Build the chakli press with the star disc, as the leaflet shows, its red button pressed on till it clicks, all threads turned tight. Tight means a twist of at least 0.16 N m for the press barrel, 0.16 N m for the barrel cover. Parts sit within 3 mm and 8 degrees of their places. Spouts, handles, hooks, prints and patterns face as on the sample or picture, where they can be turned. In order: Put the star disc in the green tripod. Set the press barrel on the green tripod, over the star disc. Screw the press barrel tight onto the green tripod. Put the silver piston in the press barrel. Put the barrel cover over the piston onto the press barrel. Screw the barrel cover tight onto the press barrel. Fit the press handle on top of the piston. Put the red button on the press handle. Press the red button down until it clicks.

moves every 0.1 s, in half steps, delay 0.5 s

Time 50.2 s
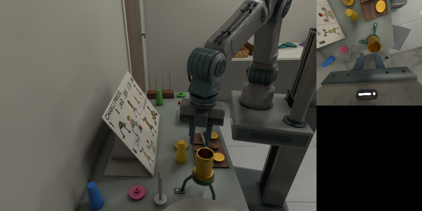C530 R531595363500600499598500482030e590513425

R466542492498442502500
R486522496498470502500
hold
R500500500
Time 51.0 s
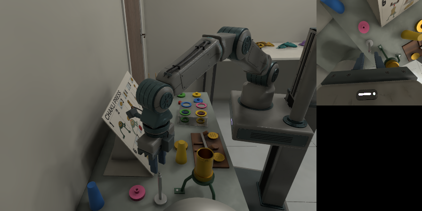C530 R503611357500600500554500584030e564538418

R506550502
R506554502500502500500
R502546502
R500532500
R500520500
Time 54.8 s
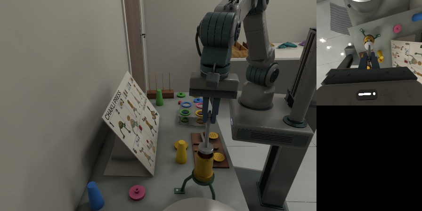C530 R538577365500600500402500521011e582508441

R500560502
R500570502
R500566500
R500548500
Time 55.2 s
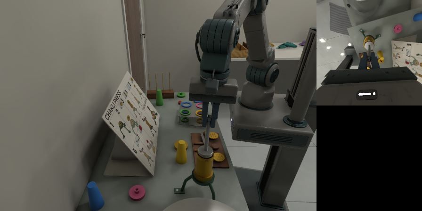C530 R538581365500600500402500521011e582508440

R502530500
R502512502
hold
hold
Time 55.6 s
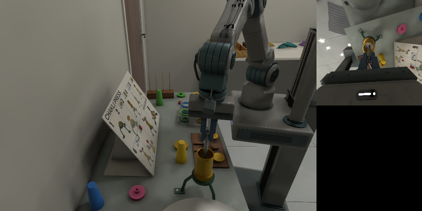C530 R538594365500600500402500521011e580510439

R500500500500498500515
hold
hold
hold
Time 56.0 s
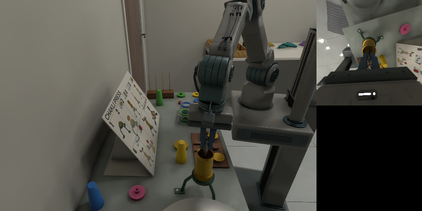C530 R538600365500600500402500521011e578511438

R500494500
R500466502
R500436504500500500540
R498424520500498500540
R491436540502492500534
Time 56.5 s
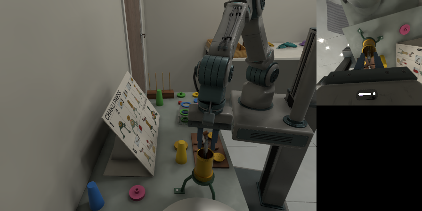C530 R538600365500600500402500520026e578511438

R483476570502484500500
R481520592500476498500
R481548598500468498500
R481558596500464500500
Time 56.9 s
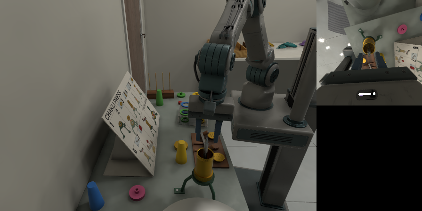C530 R538591365500600500402500520053e580510439

R481566590500462500500
R483570588500462500500
R483574584500462500500
R485576580500462500500
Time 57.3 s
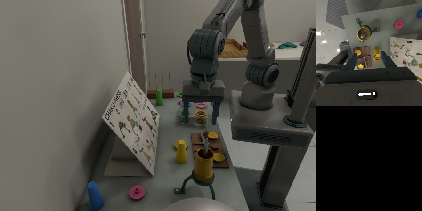C530 R535589381500600500400500506072e583504449

R485582574502460500500
R485588568502462500500
R487594558500466500500
R491596546500470500500
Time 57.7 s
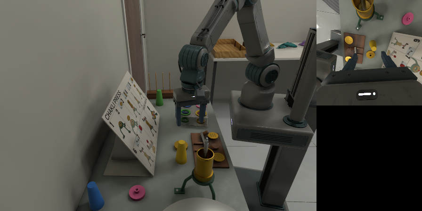C530 R530603400500600500403500477072e582502458

R496582528500478500500
R498562512500488502500
R500534504500496502500
hold
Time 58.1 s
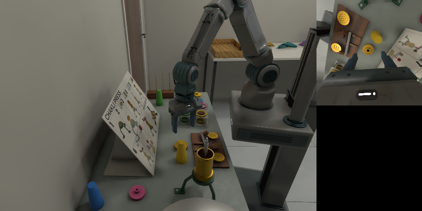C530 R527622416500600500413501451072e575505463

R500500502500500500500
hold
R500502500
R500520500
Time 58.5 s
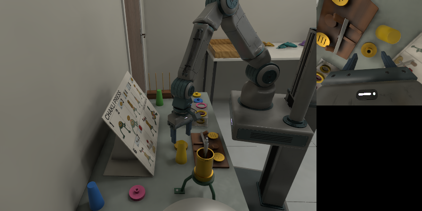C530 R526638421500600500421500439072e565512464

R502538500500502500500
R502542500
R500534500
R500524500
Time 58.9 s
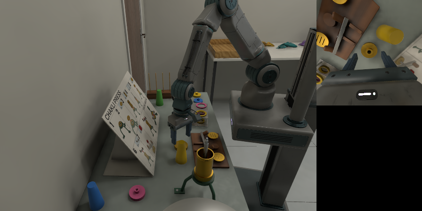C530 R526639421500600500421500439072e564513463

R500514500
R500508500
R500502500500500500460
R500500500500498500460
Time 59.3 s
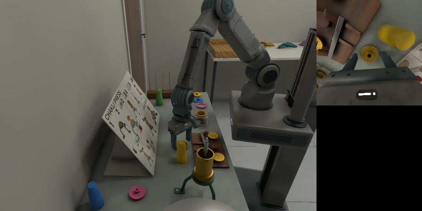C530 R526646421500600500420500440072e561516461

R500500500500496500460
R500500500500496500490
R500500500500498500490
R500500500500500500490
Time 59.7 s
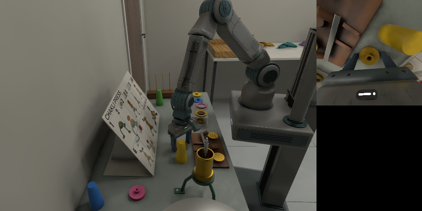C530 R526649421500600500420500440072e559518460

hold
hold
hold
hold
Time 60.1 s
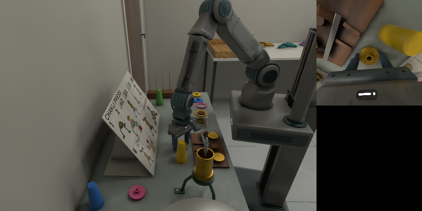C530 R526649421500600500422500438058e559518460

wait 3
R500476498
R502446498
R502416494
R502396486500498500500
R504390476500486500500
R508392466500468500500
R511398454500444500500
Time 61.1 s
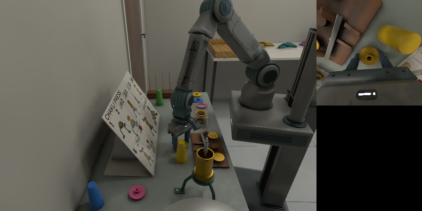C530 R526646421500600500422500438058e560517460

R511402442500422500500
R513410432500408498500
R515418424500404498500
R515430416500404500500
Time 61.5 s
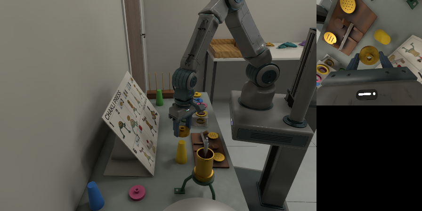C530 R527621416500600500429500429058e573506466

R517436408500404500500
R521442404500404500500
R521446400500404500500
R521456398498406500500
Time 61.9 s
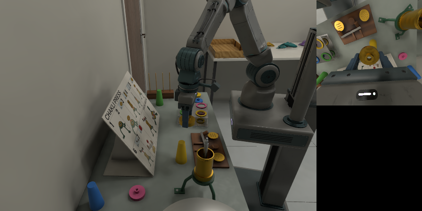C530 R530603404500600500477500403058e576504467

R521472402498412500500
R517502426500432500500
R511524454500456500500
R504522478498478500500
